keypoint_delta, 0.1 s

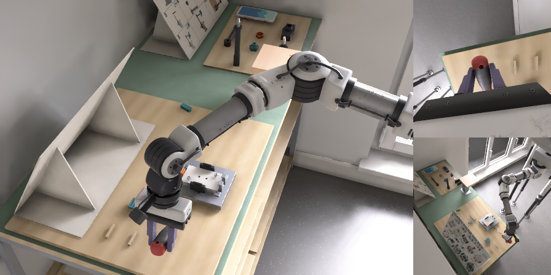R -103 908 606, -9 97 -22, -94 -1 34, 33. Base. Camera 1841, 0 70 72, 100 0 0

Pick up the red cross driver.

R507478526483487466492488464 B500500500
